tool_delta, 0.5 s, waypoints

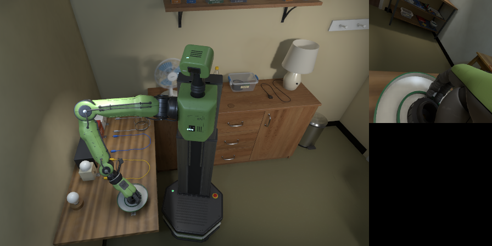R -274 1059 569, 1 100 0, 83 -1 -55, 61, tips 14 9 124, 24 85 125, 6 84 125, -10 40 64. Base. Camera 1120, 0 68 73, 100 0 0

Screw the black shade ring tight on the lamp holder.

R501500503499481457478t501507500i499495500m500496500r500500502 B500500500
